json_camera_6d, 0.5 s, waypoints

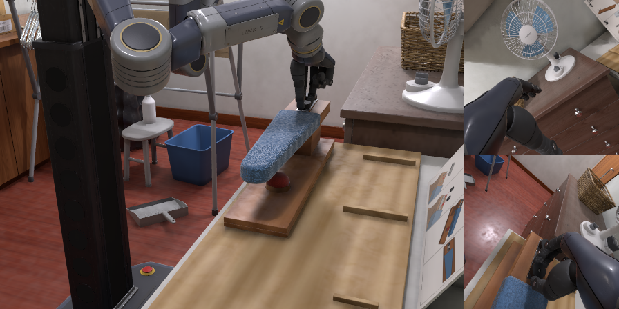R 150 -112 1117, 1 92 39, 39 -36 85, 21, tips 16 28 124, 25 64 125, 6 64 125, -10 40 64, -21 39 58. L 154 -360 1451, 33 91 26, -88 19 45, 96, tips 15 12 123, 21 -106 124, 4 -106 125, -13 -107 122, -28 -104 102. Base. Camera 477, -1 -92 -39
{"right": {"position": [0.150, -0.112, 1.117], "rotation": [-0.920, -0.144, 0.364, 0.392, -0.361, 0.846], "gripper": 0.021, "thumb": [0.016, 0.028, 0.124], "index": [0.025, 0.064, 0.125], "middle": [0.006, 0.064, 0.125], "ring": [-0.010, 0.040, 0.064], "little": [-0.021, 0.039, 0.058]}, "left": {"position": [0.154, -0.360, 1.451], "rotation": [-0.357, 0.370, -0.858, -0.876, 0.187, 0.445], "gripper": 0.096, "thumb": [0.015, 0.012, 0.123], "index": [0.021, -0.106, 0.124], "middle": [0.004, -0.106, 0.125], "ring": [-0.013, -0.107, 0.122], "little": [-0.028, -0.104, 0.102]}, "base": [0.000, 0.000, 0.000]}

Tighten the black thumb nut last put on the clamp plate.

{"right": {"position": [0.150, -0.111, 1.118], "rotation": [-0.592, -0.309, 0.744, 0.806, -0.237, 0.543], "gripper": 0.005, "thumb": [0.019, 0.058, 0.113], "index": [0.022, 0.048, 0.119], "middle": [0.006, 0.049, 0.119], "ring": [-0.010, 0.040, 0.060], "little": [-0.021, 0.040, 0.054]}, "left": {"position": [0.154, -0.359, 1.451], "rotation": [-0.357, 0.370, -0.858, -0.875, 0.188, 0.446], "gripper": 0.096, "thumb": [0.015, 0.012, 0.123], "index": [0.021, -0.106, 0.124], "middle": [0.004, -0.106, 0.125], "ring": [-0.013, -0.107, 0.122], "little": [-0.028, -0.104, 0.102]}, "base": [0.000, 0.000, 0.000]}
